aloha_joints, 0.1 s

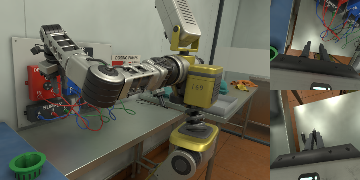R joints 92 71 -121 96 101 -88 -156, 296 -406 42, -50 2 -87, 4 100 0, 11. L joints 115 97 -92 109 -72 92 -161, 354 417 278, 26 -30 -92, 1 -95 31, 30. Torso joints 376. Base. Camera -264 831 460, 54 -81 -24, -82 -57 8
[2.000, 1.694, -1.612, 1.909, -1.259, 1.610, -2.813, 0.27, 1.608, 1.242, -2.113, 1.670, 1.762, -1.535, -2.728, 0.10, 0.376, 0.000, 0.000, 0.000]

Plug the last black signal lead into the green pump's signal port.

[1.997, 1.697, -1.615, 1.911, -1.261, 1.605, -2.815, 0.27, 1.720, 1.310, -2.048, 1.743, 1.784, -1.705, -2.696, 0.00, 0.377, 0.000, 0.000, 0.000]
